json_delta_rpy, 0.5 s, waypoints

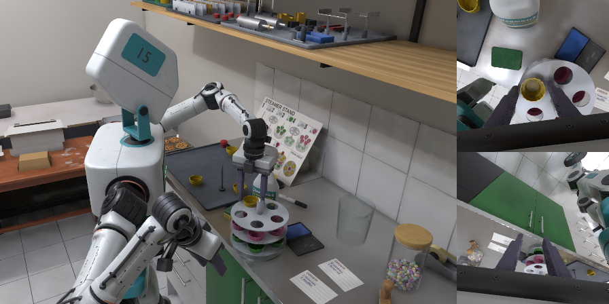R 263 -369 212, 34 37 -86, -73 68 0, 44. L 429 12 148, 0 0 -100, 84 -54 0, 65. Base. Camera 197 -1117 878, 12 89 -43, 99 -12 2

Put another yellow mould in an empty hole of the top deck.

{"left": {"position": {"x": -8.6, "y": 33.6, "z": 31.0}, "rotation": {"roll": -0.1, "pitch": -0.1, "yaw": 0.1}}}
